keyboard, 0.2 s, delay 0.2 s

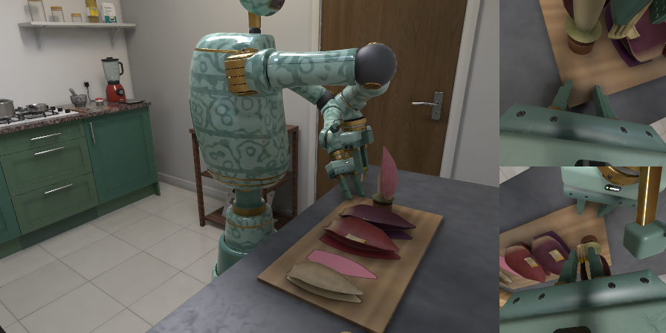R 332 376 1002, 19 97 -18, 69 0 72, 21. L 329 486 1051, 27 76 -59, -91 0 -41, 40. Base. Camera 512, -1 34 94, 100 4 0

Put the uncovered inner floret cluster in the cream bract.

R> a14 r7 s17 i2 e7 j1 x1
